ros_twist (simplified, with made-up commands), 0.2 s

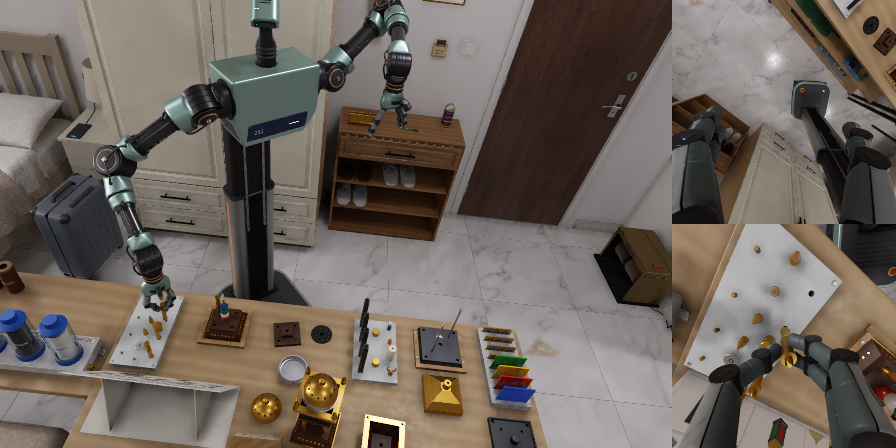R 251 -529 102, 0 0 -100, 4 100 0, 4, tips 0 -10 145, 12 11 146, -12 11 147. L 314 326 581, 0 0 -100, 0 -100 0, 126, tips 0 75 145, 12 -74 147, -12 -74 147. Base. Camera 1280 -697 1377, -56 49 -67, 59 80 9

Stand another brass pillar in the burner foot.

right_twist: {linear: {x: -0.001, y: -0.004, z: 0.053}, angular: {x: 0.00, y: 0.00, z: 0.00}}
right_gripper: {position: 0.000}
right_thumb: {thumb_x: 0.000, thumb_y: 0.000, thumb_z: 0.000}
right_index: {index_x: 0.000, index_y: 0.000, index_z: 0.000}
right_middle: {middle_x: 0.000, middle_y: 0.000, middle_z: 0.000}
left_twist: {linear: {x: 0.000, y: 0.000, z: 0.000}, angular: {x: 0.00, y: 0.00, z: 0.00}}
left_gripper: {position: 0.126}
left_thumb: {thumb_x: 0.000, thumb_y: 0.000, thumb_z: 0.000}
left_index: {index_x: 0.000, index_y: 0.000, index_z: 0.000}
left_middle: {middle_x: 0.000, middle_y: 0.000, middle_z: 0.000}
cmd_vel: {linear: {x: 0.000, y: 0.000}, angular: {z: 0.00}}
